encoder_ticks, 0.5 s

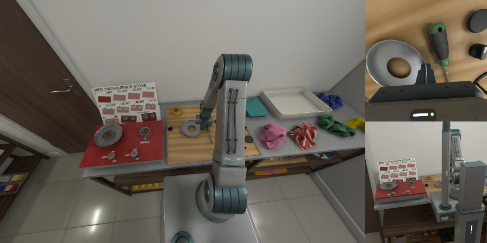R joints 7 41 2 116 -3 23 10, 507 -45 35, 0 0 -100, -22 -98 0, 3. Torso joints 553. Base. Camera -1 143 759, 63 -6 -78, -9 -100 0
2133,2514,2072,3368,2014,2311,2156,3,553,0,0,2048

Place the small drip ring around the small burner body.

2066,2414,2092,3382,2011,2396,2178,0,553,0,0,2048
